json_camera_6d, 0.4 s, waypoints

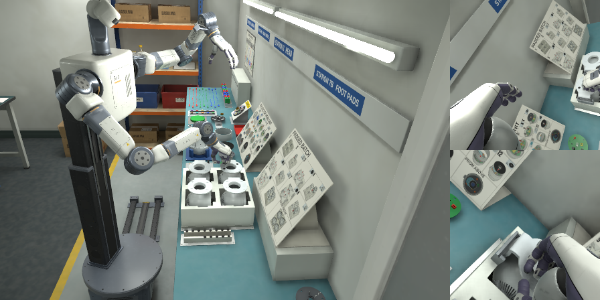R -18 69 1512, -8 89 46, 96 -5 27, 4, tips 17 33 106, 18 60 107, 7 44 74, -10 40 66, -22 39 59. L -19 -416 1549, -4 88 46, -81 -30 51, 96, tips 15 21 118, 21 -114 119, 4 -115 121, -13 -115 117, -28 -113 96. Base. Camera 929, 4 -88 -47
{"right": {"position": [-0.018, 0.069, 1.512], "rotation": [-0.261, -0.461, 0.848, 0.962, -0.047, 0.271], "gripper": 0.004, "thumb": [0.017, 0.033, 0.106], "index": [0.018, 0.060, 0.107], "middle": [0.007, 0.044, 0.074], "ring": [-0.010, 0.040, 0.066], "little": [-0.022, 0.039, 0.059]}, "left": {"position": [-0.019, -0.416, 1.549], "rotation": [-0.590, 0.353, -0.726, -0.806, -0.303, 0.508], "gripper": 0.096, "thumb": [0.015, 0.021, 0.118], "index": [0.021, -0.114, 0.119], "middle": [0.004, -0.115, 0.121], "ring": [-0.013, -0.115, 0.117], "little": [-0.028, -0.113, 0.096]}, "base": [0.000, 0.000, 0.000]}

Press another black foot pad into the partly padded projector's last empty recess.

{"right": {"position": [-0.023, 0.064, 1.465], "rotation": [-0.260, -0.465, 0.846, 0.962, -0.050, 0.268], "gripper": 0.005, "thumb": [0.017, 0.033, 0.107], "index": [0.018, 0.061, 0.108], "middle": [0.007, 0.044, 0.074], "ring": [-0.010, 0.040, 0.066], "little": [-0.021, 0.039, 0.059]}, "left": {"position": [-0.018, -0.416, 1.550], "rotation": [-0.590, 0.353, -0.726, -0.806, -0.304, 0.508], "gripper": 0.096, "thumb": [0.015, 0.021, 0.118], "index": [0.021, -0.115, 0.118], "middle": [0.004, -0.116, 0.120], "ring": [-0.013, -0.115, 0.117], "little": [-0.028, -0.113, 0.096]}, "base": [0.000, 0.000, 0.000]}
